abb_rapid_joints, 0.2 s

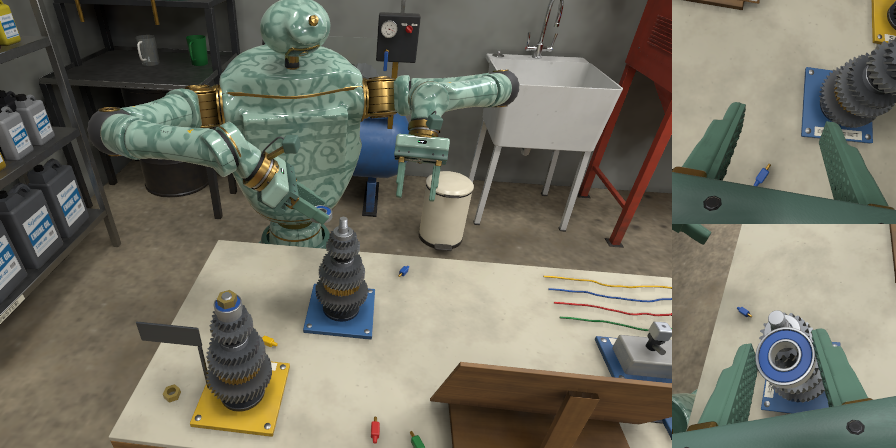R joints 114 33 -92 89 -67 63 -57, 559 -5 1068, 3 76 -65, 100 -4 0, 43. L joints 126 67 -96 133 101 -79 -110, 498 214 1045, 59 -25 -77, -39 -92 -1, 58. Torso joints 238. Base. Camera 1275 -118 1534, -81 16 -57, 19 98 1
T_ROB_R: MoveAbsJ [114.3,32.6,-91.7,88.6,-67.4,62.8,-57.1], vmax, fine, tool0;
T_ROB_R: g_MoveTo 42.9;
T_ROB_L: MoveAbsJ [125.9,66.7,-96.3,133.0,100.9,-79.0,-109.6], vmax, fine, tool0;
T_ROB_L: g_MoveTo 58.3;
Set_torso [238.1];
Set_base [0.0,0.0,0.0];

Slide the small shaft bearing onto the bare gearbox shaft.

T_ROB_R: MoveAbsJ [114.0,27.3,-91.0,85.3,-67.3,63.2,-57.5], vmax, fine, tool0;
T_ROB_R: g_MoveTo 32.8;
T_ROB_L: MoveAbsJ [125.8,66.6,-96.3,133.1,100.9,-79.0,-109.4], vmax, fine, tool0;
